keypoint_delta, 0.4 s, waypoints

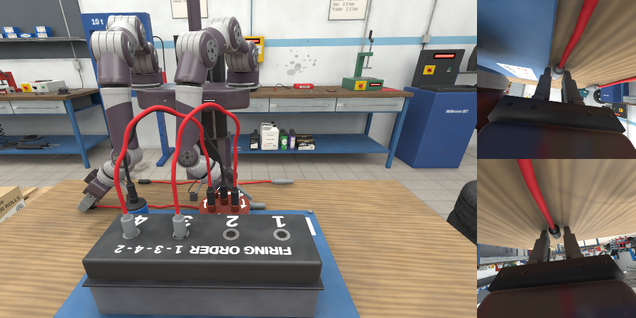R -468 405 591, -70 71 1, -1 0 -100, 29. L 19 399 584, 72 69 -1, 1 0 100, 24. Base. Camera 425, -1 41 91, 100 1 0

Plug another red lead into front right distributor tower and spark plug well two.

R500500499500500500500501500 L502500507497501497498502506 B500500500
